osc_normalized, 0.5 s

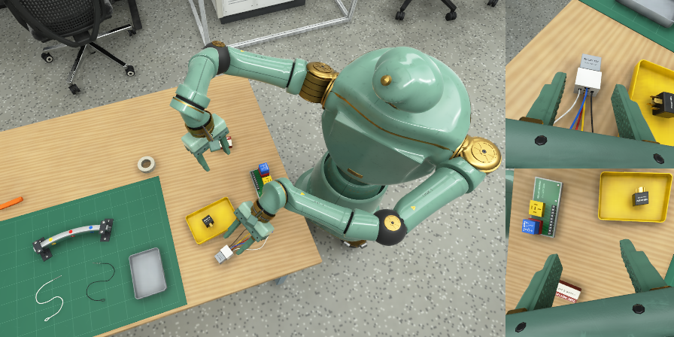R 492 -346 219, 5 26 -96, 97 -23 -1, 65. L 630 -198 62, 75 -23 -62, -30 -95 -1, 51. Camera 784 -22 1035, -36 -25 -90, -56 83 -1

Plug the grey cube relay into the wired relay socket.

[0.000, 0.000, 0.000, 0.000, 0.000, 0.000, -0.18, -0.092, 0.025, 0.203, 0.000, 0.000, 0.000, 0.07]
